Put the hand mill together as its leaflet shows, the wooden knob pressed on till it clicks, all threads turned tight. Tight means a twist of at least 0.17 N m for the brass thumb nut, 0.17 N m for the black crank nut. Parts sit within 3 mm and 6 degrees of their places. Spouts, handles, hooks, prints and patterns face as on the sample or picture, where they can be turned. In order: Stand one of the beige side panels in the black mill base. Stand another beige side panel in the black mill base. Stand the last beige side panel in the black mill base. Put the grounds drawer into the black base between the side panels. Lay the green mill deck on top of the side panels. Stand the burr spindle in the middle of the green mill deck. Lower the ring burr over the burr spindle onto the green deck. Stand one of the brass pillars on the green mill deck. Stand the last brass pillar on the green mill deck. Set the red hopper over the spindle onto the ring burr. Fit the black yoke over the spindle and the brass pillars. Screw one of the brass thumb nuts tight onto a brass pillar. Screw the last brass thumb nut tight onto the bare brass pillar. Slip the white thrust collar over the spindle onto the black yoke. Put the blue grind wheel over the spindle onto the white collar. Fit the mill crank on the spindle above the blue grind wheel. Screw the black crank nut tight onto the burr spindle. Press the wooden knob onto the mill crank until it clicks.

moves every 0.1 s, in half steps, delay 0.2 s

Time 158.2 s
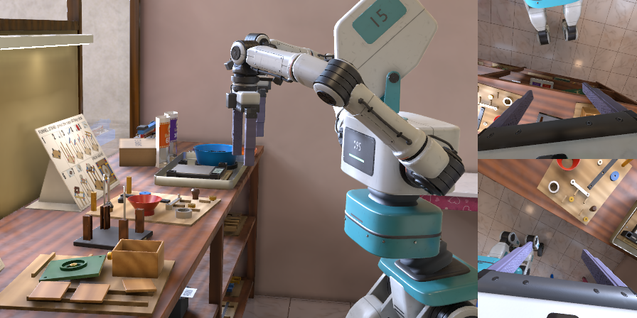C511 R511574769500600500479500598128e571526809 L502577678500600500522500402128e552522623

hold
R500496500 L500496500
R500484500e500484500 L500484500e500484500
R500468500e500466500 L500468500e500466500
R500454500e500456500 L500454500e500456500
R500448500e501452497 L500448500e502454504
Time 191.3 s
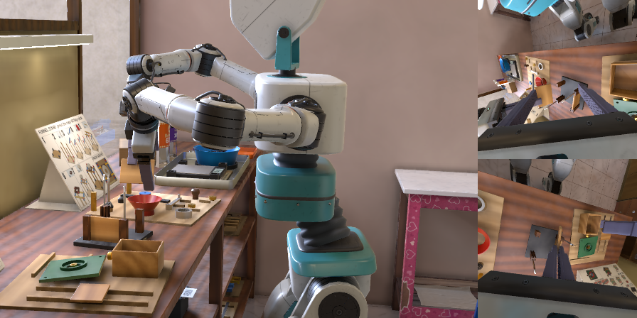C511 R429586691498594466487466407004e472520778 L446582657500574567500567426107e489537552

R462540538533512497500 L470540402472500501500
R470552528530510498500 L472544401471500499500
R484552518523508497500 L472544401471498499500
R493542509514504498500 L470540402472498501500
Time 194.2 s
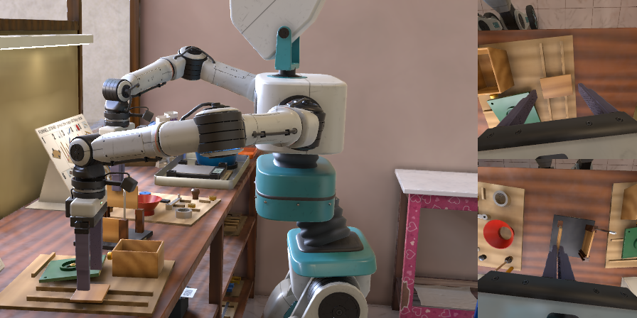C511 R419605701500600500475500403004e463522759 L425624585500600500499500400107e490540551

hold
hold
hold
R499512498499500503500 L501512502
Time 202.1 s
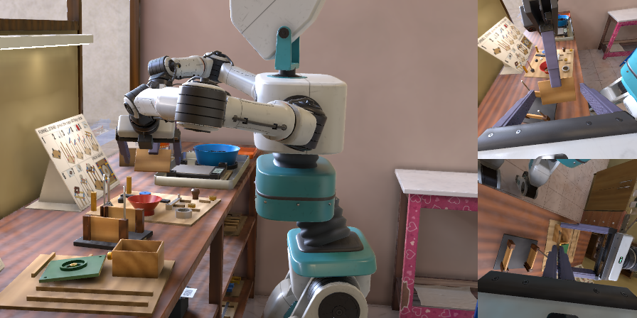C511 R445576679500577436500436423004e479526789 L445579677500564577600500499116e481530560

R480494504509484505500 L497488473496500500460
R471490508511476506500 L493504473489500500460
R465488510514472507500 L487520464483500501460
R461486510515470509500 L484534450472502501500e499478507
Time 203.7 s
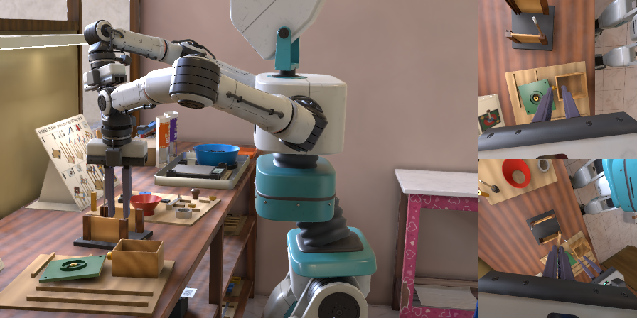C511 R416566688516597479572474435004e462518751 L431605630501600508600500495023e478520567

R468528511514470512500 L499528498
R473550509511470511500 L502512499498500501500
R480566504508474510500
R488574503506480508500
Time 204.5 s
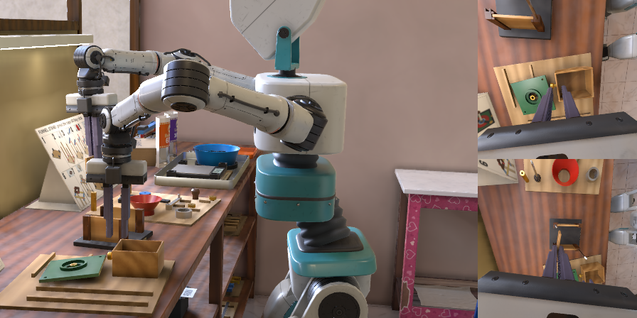C511 R406586690505600498594495465004e459524741 L431615628500600500600500495023e473522572

R498562501502488506500e495522509
R500544500502492504500
R500524500501496502500
R500510500
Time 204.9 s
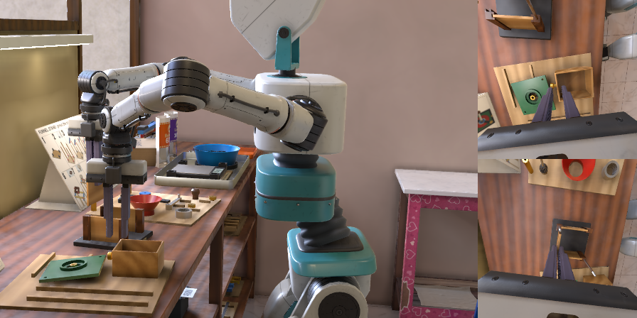C511 R406600691501600500596499473004e458529744 L431614628500600500600500495023e473522572

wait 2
R500500500
R500504500
R500508500
R500510500
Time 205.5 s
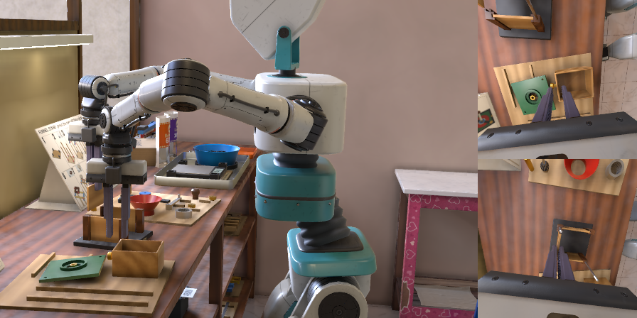C511 R406603691500600500597500474004e457531745 L431615628500600500600500495023e473522572

R500510500
R500510500
R500510500
R500508500
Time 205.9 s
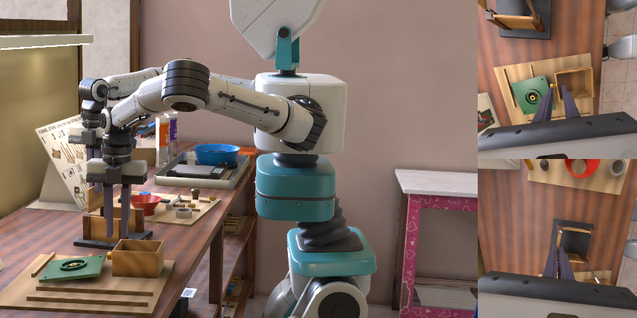C511 R406605691500600500597500474004e457532745 L431615628500600500600500495023e473522572

R500506500
hold
hold
hold
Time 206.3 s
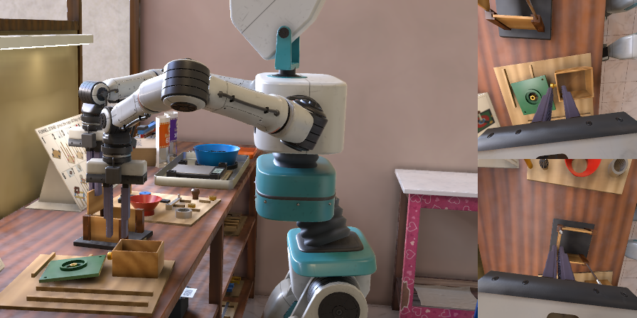C511 R406606691500600500597500474004e457532745 L431615628500600500600500495023e473522572

R500512500 L500510500
R500528500 L500522500
R500542500498498501500 L499532498
R500546500 L501532497
R500544500 L502528499
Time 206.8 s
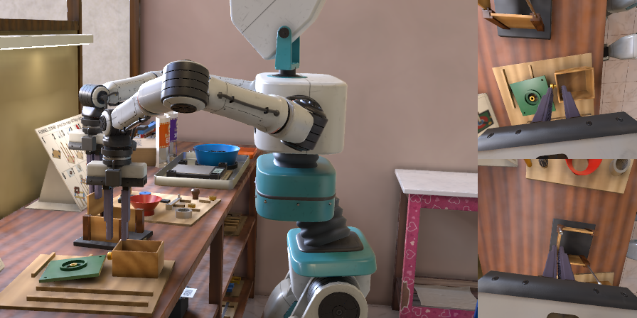C511 R406609691500600500597500474004e457534745 L431617628500600500600500495023e473523572

R500538500 L501522502500500500477
R500526500
R500516500501500502518 L500502500
hold
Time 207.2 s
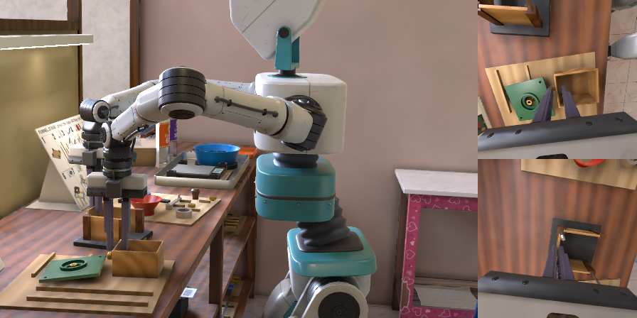C511 R406618691500600500597500475004e456539745 L431622628500600500600500495023e471526572

hold
hold
R500500500
hold
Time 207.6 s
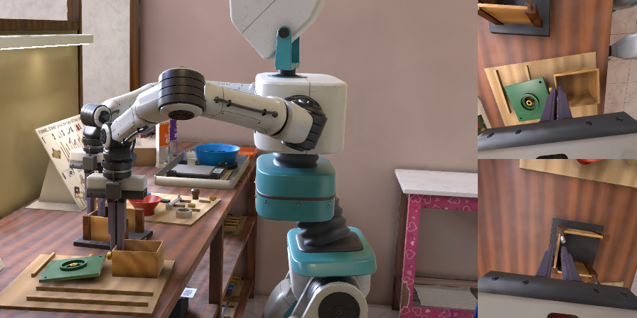C511 R406621691499600500597501475022e456540745 L431623628500600500600500495004e471526572

hold
hold
L500500500
hold
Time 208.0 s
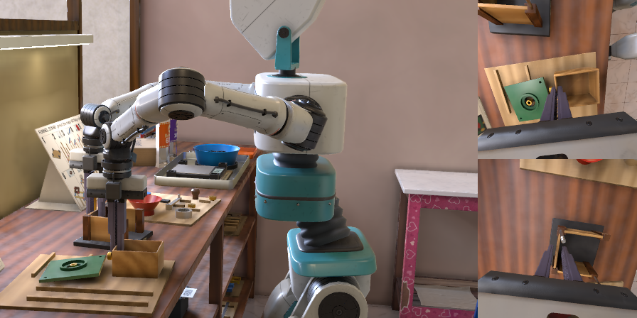C511 R406621691499600500597501475022e456540745 L431623628500600500600500495004e471526572

hold
R500486500 L500486500
R500470500 L500470500
R500450500 L500452500
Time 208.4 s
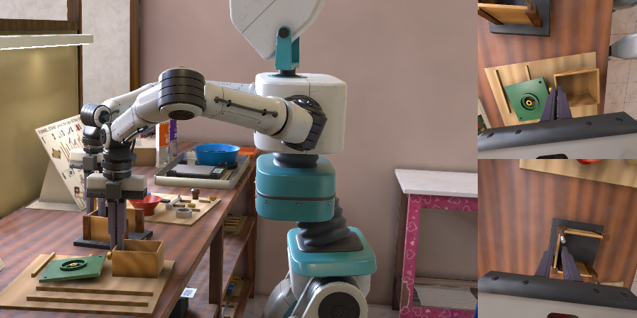C511 R406621691499600500597501475022e456540745 L431623628500600500600500495004e471526572

R500432500 L500442500
R500418500 L500450500
R500412500 L502466499
R500418500 L500482500
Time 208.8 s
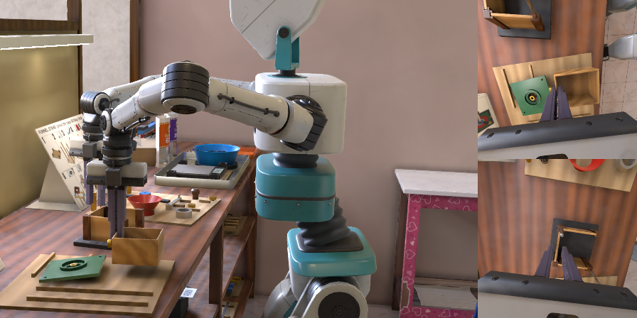C511 R406611691499600500597501475022e457535746 L431614628500600500600500495004e473522571

R500428500 Le502492504
R500448500
R502468499
R500484500
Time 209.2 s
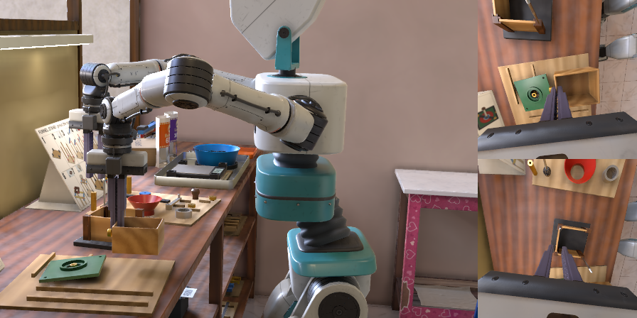C511 R406595691499600500597501475022e458527745 L431609628500600500600500495004e475520571

hold
hold
hold
B500500495
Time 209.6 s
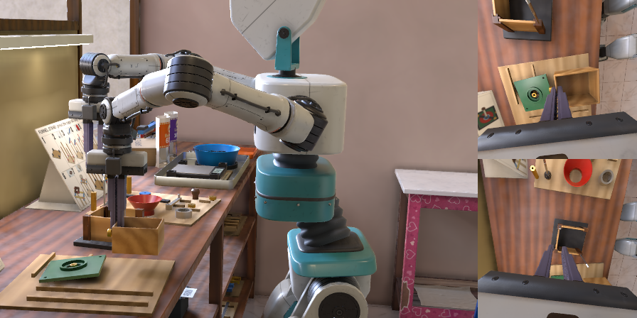C511 R406588691499600500597501475022e459525745 L431609628500600500600500495004e475520571

B500500481
B500500466
L499500503 B500500460
B500500468
B499500485
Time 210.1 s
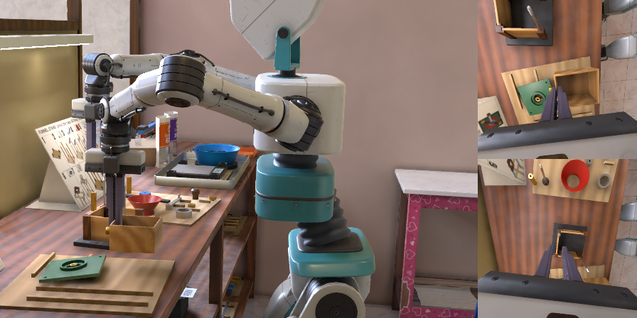C511 R407588698499600500595501470022e462525749 L429609634500600500599500489004e469520575

B491500497
L501498497 B476500499
B460500497
R506496500500500500500 B451500496
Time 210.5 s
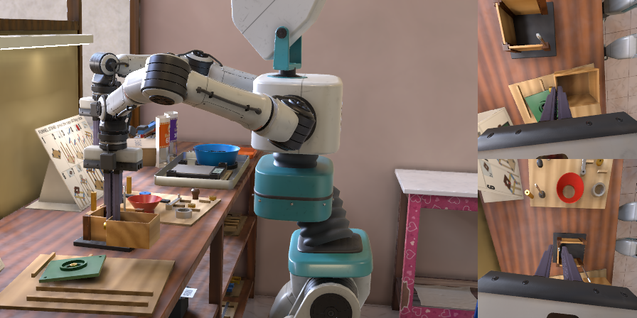C511 R409589706500600500593500464022e468525754 L427610641500600500599500483004e464520580

B451500496
B459500497
B473500498
hold
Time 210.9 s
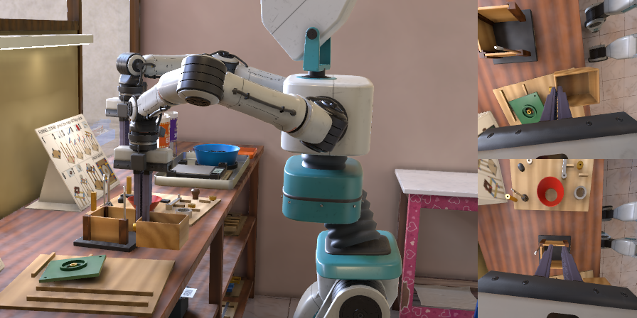C511 R427588705500600500593500463022e488525752 L444609640500600500598500483004e482520578

hold
hold
hold
hold
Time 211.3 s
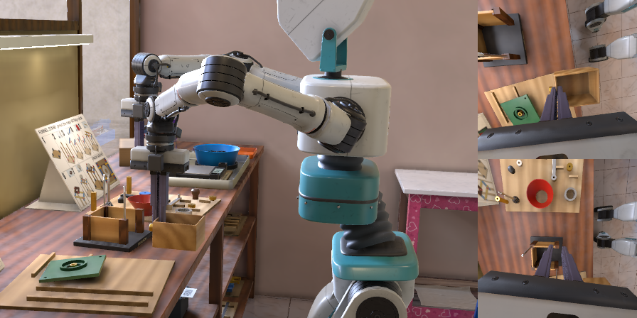C511 R436588705500600500593500463022e495525751 L453609640500600500598500482004e489520577

R500498500
hold
hold
R501498502 L500498500
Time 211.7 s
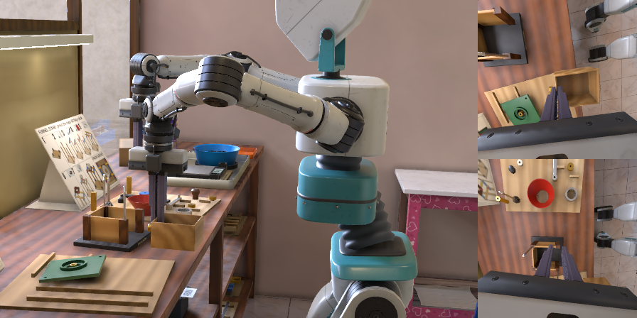C511 R436588705500600500593500463022e495525751 L453609640500600500598500482004e489520578

R504496514 L500488500500496500500
R507490532 L500476500500492500500
R513480557 L501464502500482500500
R519474577 L502460504500472500500
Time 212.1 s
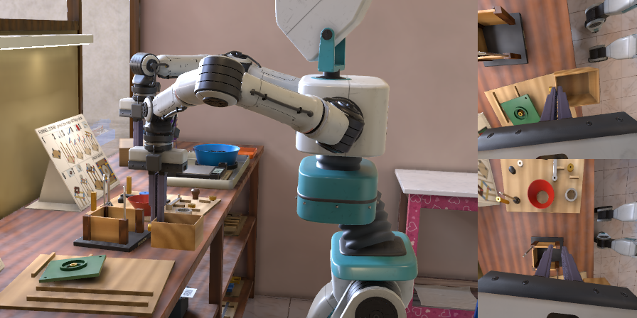C511 R436588706500600500593500463022e495524752 L453609640500600500599500483004e489519578

R524470589 L502466506499466498500
R531468595 L502480510499464498500
R539468594 L502494514500462500500
R546470589 L503502518500462500500
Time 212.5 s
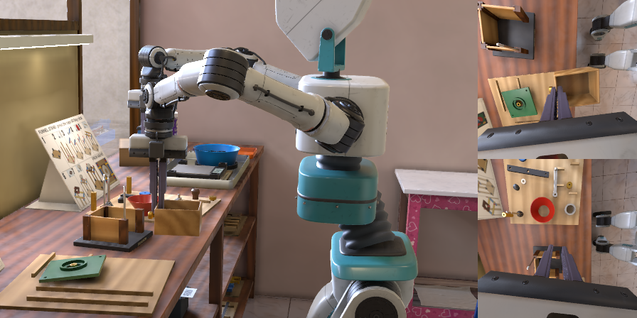C511 R440583721499600500593500463022e501522766 L453601640500600500600500502004e490516578

R553470586 L505504517500464500500e497486519
R558470582 L505504517500464500500
R567472576 L503504518500464500500
R573474571e570496559 L503506518500462500500
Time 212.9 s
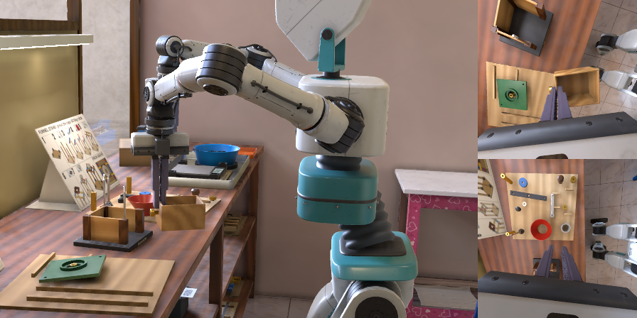C511 R450576741499600500593501463022e512520782 L453601644500600500595500530004e490514581

R578474567e573500554 L503506518500462500500
R581476564e575506549 L505504517500462500500
R584478560 L503504518500464500500
R585478558 L503504518500464500500
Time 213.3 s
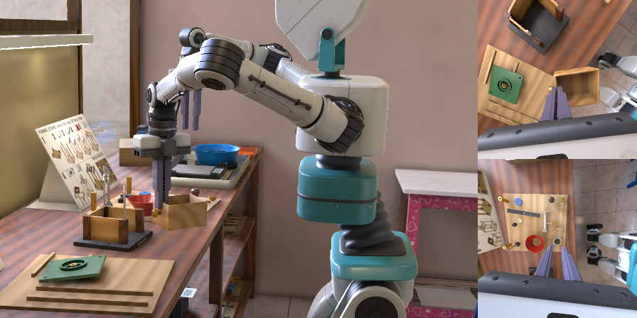C511 R465570758499600500593501463022e528520796 L454602648500600499583500556004e488512585

R582478555 L505504517500462500500
R575484551 L505504517500462500500
R558504541 L503504518502464499500
R539524527 L503506518502464499500
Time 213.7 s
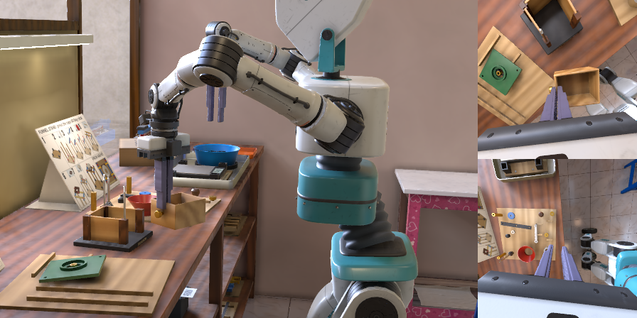C511 R483565770499600500593501463022e545524805 L455603652500600499563500577004e487511589

R521534513 L503506518500462500500
R506532504 L503506518500462500500
R501518502 L503504518500462500500e499486524
R500506500 L503504518500462500500
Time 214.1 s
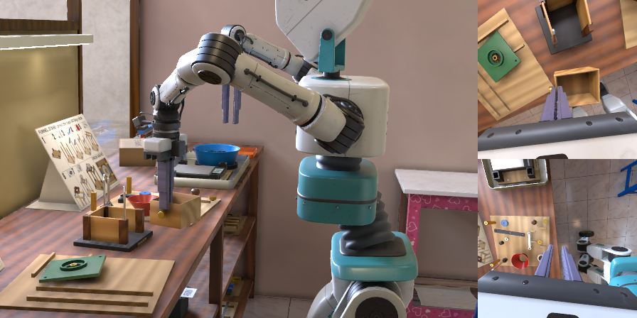C511 R493569777499600500593500463022e555530809 L456604655500600500539500592004e487510593

L503504518501464502500
L505506517500464500500e494504511
L505504517502462499500e492512506
L503504518502462499500e494508511
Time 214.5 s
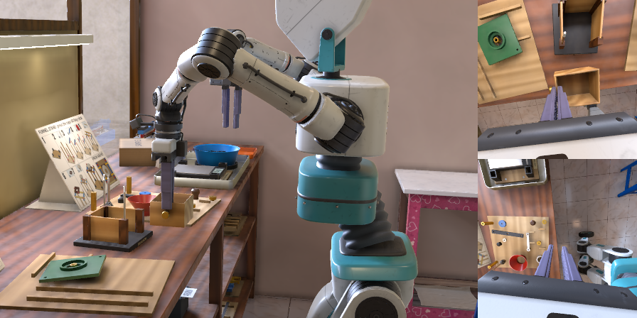C511 R493571777500600500593500463022e555531810 L457606660500600500511500599004e486507598

L503504518500464500500
L503504518500464500500
L503504518500462500500
L503504518500462500500
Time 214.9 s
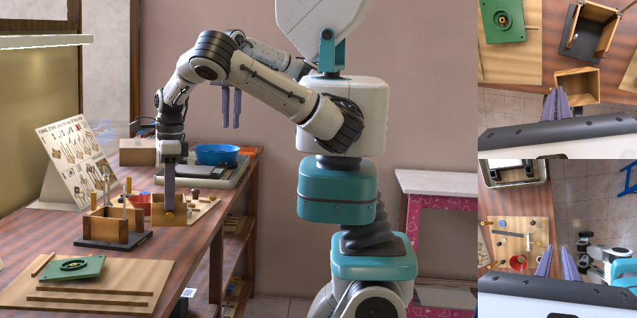C511 R493571777500600500593500463022e555531810 L458607663501600500483500598004e485509601

L503504518501462502500
L505506517501464502500
L505506517502464499500
L503504518502462499500e495504515
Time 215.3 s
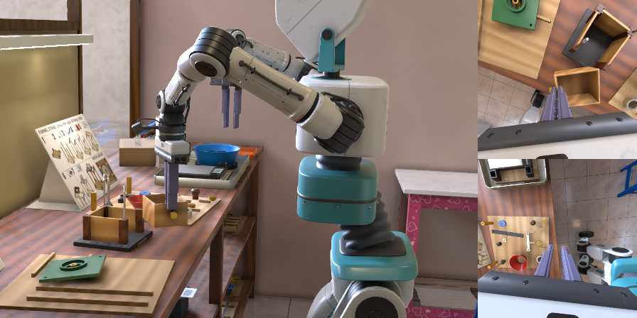C511 R493571777500600500593500463022e555531810 L458608667500600500455500589004e485507606

L503504518500462500500e493510509
L503506518500464500500e495508515
L503504518500464500500e500500520
L503504518500462500500
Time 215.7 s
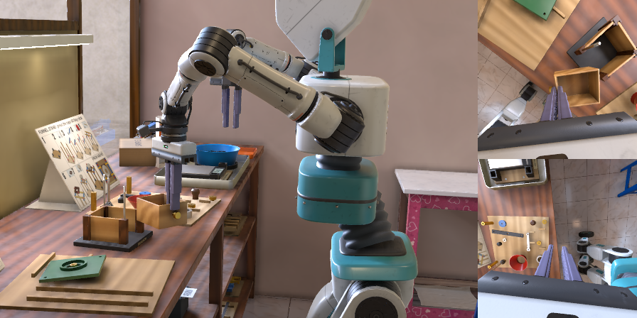C511 R493571777500600500593500463022e555531810 L459609671500600500432500573004e484508609

L504508516501462502500
L502516514501464502500
L502528510500464500500
L502540504502466499500
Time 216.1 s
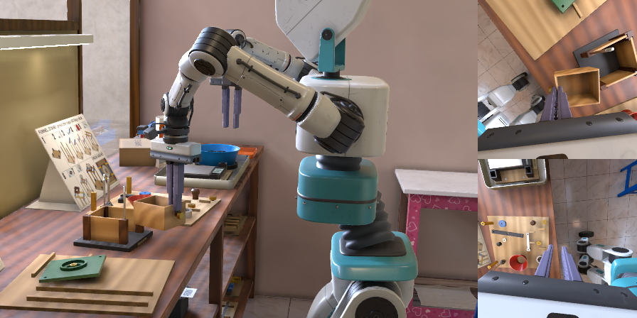C511 R493571777500600500593500463022e555531810 L460611675500600500414500551004e484507614

L501536502502474499500
R500500500 L500524500500484500500
L500510500
L500502500501498502500
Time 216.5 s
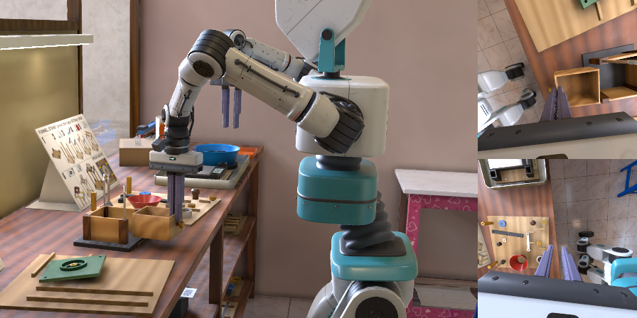C511 R493571777500600500593500463022e555531810 L460618676501600501404500528004e483509618

L500500500
L500500500500500500500
hold
hold
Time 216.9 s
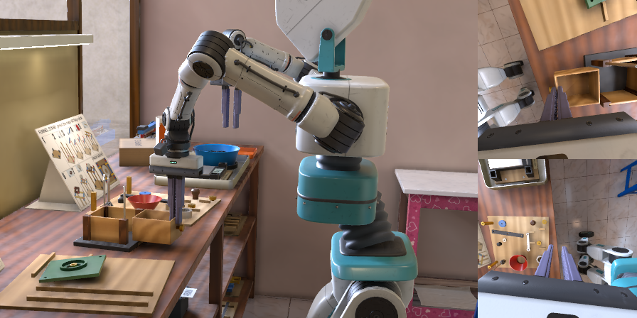C511 R493571777500600500593500463022e555531810 L460619676500600501403500525004e483510618

L496500502
L494504500
L492506501
L492506501
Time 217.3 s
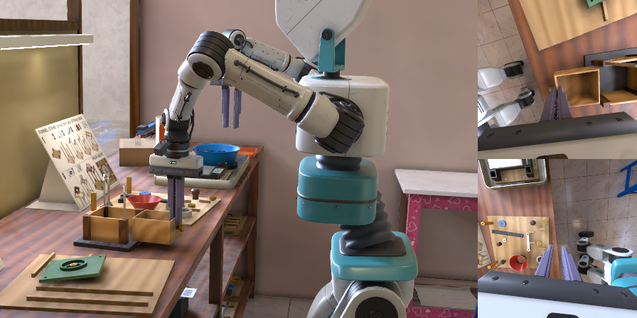C511 R493571777500600500593500463022e555531810 L460620677500600500403500525004e483510619

L490502502
L490500502
L491500504
L493500503
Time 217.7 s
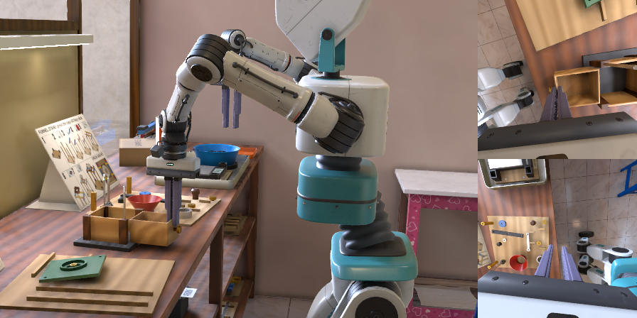C511 R493571777500600500593500463022e555531810 L458621677500600500403500525004e482511619

hold
L498498501500500500500
hold
hold
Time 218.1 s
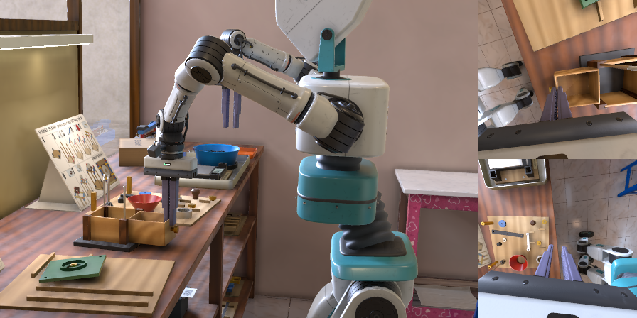C511 R493571777500600500593500463022e555531810 L456621677500600500403500525004e482512620

L488500503
L474500506
L463500509
L455500512e487532510
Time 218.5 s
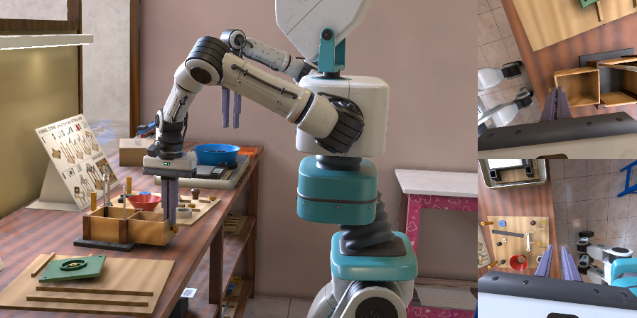C511 R493571777500600500593500463022e555531810 L455621678501600500403500525004e482513620

L452500514e484540509
L451500512e488534514
L451498512e493528518
L453498513
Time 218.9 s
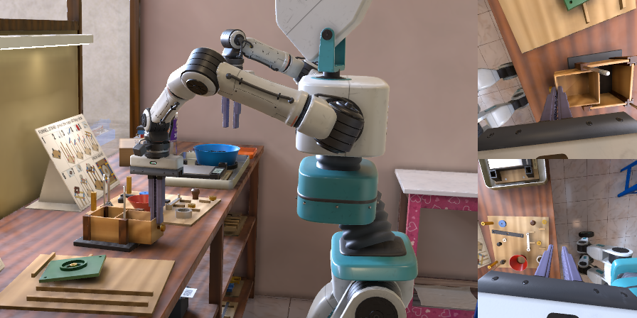C511 R493571777500600500593500463022e555531810 L446621680501600500403501525004e479520622

L462500512
L471500508
L484500504
L494500500
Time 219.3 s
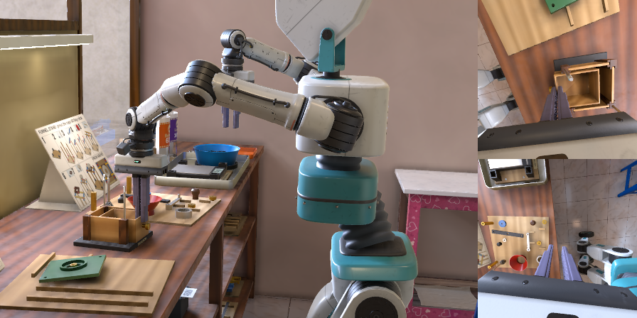C511 R493571777500600500593500463022e555531810 L436621683501600500403501525004e478526626

hold
hold
L500498500
hold
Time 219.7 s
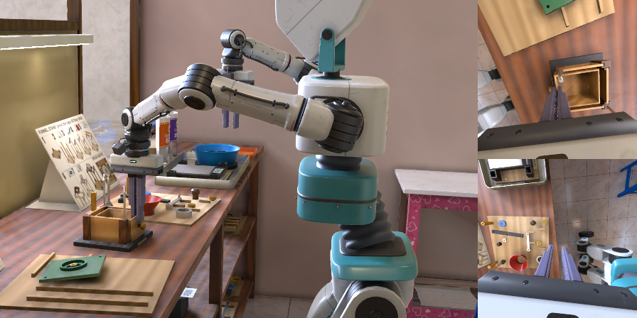C511 R493571777500600500593500463022e555531810 L434621683501600500403500525004e477527627

L498500501
L494500502
L493502503e496514502
L493502503e494520500
L494502502500500500518e497514499
hold
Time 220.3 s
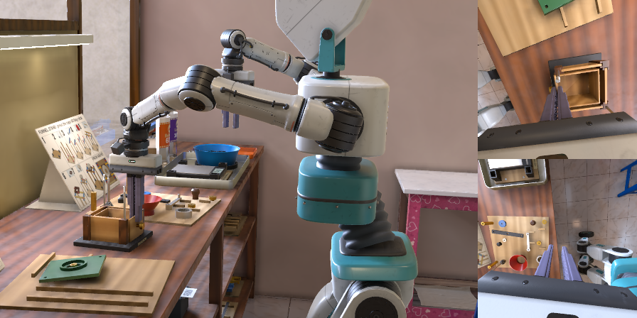C511 R493571777500600500593500463022e555531810 L433621683500600500403500525004e477529628

L500500500
hold
hold
hold
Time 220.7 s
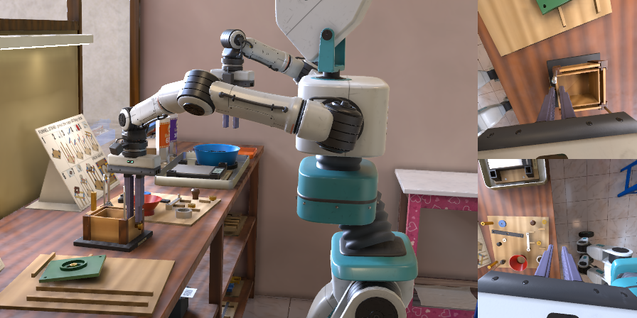C511 R493571777500600500593500463022e555531810 L433621684501600500403500525021e477530628

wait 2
L500490500
L500478500
L500466500
L500458500
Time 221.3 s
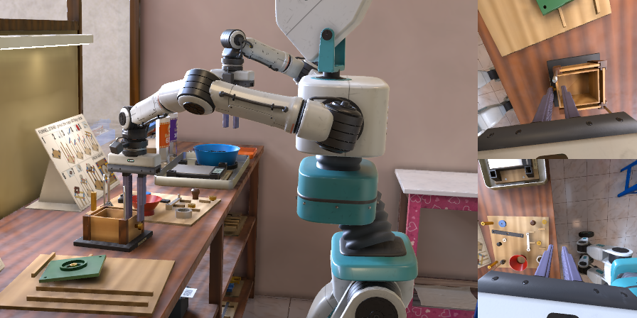C511 R493571777500600500593500463022e555531810 L433620684500600500403500525022e477530628

L500464500
L500476500
L500490500
L500496500
